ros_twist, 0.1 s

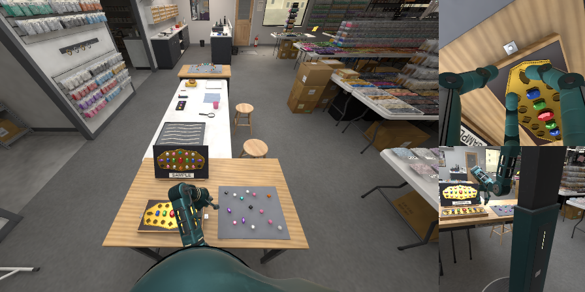R 422 -39 83, 0 1 -100, -20 98 1, 42, tips 0 -30 153, 25 15 153, -25 15 153. Base. Head -19 45. Camera 105 -27 833, 67 -24 -71, -33 -94 0

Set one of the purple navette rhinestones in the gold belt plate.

twist: {linear: {x: -0.057, y: -0.253, z: -0.029}, angular: {x: 0.03, y: 0.00, z: 0.16}}
gripper: {position: 0.043}
thumb: {thumb_x: 0.000, thumb_y: 0.000, thumb_z: 0.000}
index: {index_x: 0.000, index_y: 0.000, index_z: 0.000}
middle: {middle_x: 0.000, middle_y: 0.000, middle_z: 0.000}
cmd_vel: {linear: {x: 0.000, y: 0.000}, angular: {z: 0.00}}
head: {pan: 0.00, tilt: 0.00}
